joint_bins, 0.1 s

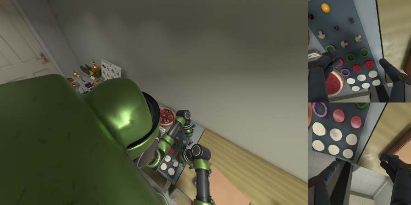R joints -51 17 82 38 -99 94, 342 199 1003, 3 -3 -100, 80 -59 4, 100, tips 0 -59 146, 12 58 146, -12 58 147. L joints 26 9 90 40 -111 78, 486 342 988, 1 0 -100, 5 -100 1, 94, tips 0 56 145, 12 -54 147, -12 -55 146. Torso joints 818. Base. Head 62 45. Camera 71 75 1827, 33 62 -71, 88 -47 0

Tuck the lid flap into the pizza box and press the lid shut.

128 128 128 128 128 128 201 128 128 128 128 128 128 128 128 128 128 128 128 128 128 128 190 128 128 128 128 128 128 128 128 128 128 119 149 128 128 128
